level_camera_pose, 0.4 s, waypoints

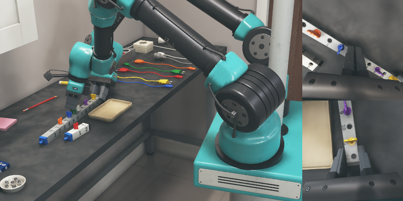R -222 690 1636, -25 78 -58, -92 0 40, 25. L -299 656 1479, -31 95 0, -2 0 100, 2. Camera 714, -1 40 92, 100 3 0
R444673659475578442408500540025 L425664620469595500498500600002

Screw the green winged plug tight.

R444673659475578442408501540000 L426664621476595520565500576000
